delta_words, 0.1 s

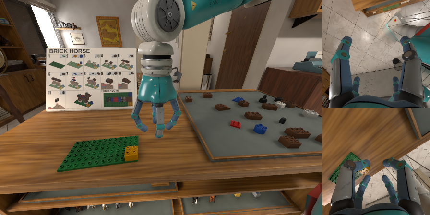R -11 173 232, -2 100 -2, 17 -2 -99, 43, tips 0 -28 123, 28 0 123, 0 28 123, -29 0 123. L -399 -209 -93, 1 100 0, 82 0 58, 126, tips 0 73 123, 73 0 123, 0 -73 123, -73 0 123. Base. Head -35 28. Camera 1098, 0 46 89, 100 0 0

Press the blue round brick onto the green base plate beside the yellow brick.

R right 49 up 3 away 23 ccw 1 open 1i499500500m500500500r500500500 L right 0 B500500500 E500500
